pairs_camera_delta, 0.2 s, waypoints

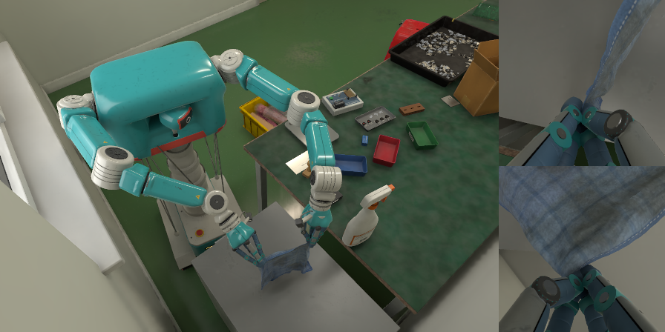R 31 273 916, 61 79 7, 23 -9 -97, 0, tips 0 -2 123, 6 0 128, 0 4 127, -7 0 128. L 185 223 946, -9 89 45, -100 -9 -3, 0, tips 0 3 124, 8 0 128, 0 -6 128, -5 0 127. Camera 1756, -5 -62 -79

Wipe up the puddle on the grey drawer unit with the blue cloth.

R: position x=+6 y=+6 z=-5 rotation rx=-0.6 ry=+1.0 rz=+1.1 thumb thumb_x=+0 thumb_y=+28 thumb_z=-24 index index_x=-47 index_y=+0 index_z=-45 middle middle_x=+0 middle_y=-47 middle_z=-44 ring ring_x=+47 ring_y=+0 ring_z=-45 | L: position x=+10 y=+9 z=-7 rotation rx=+1.0 ry=+1.6 rz=+0.0 thumb thumb_x=+0 thumb_y=-30 thumb_z=-25 index index_x=-52 index_y=+0 index_z=-46 middle middle_x=+0 middle_y=+49 middle_z=-45 ring ring_x=+47 ring_y=+0 ring_z=-44
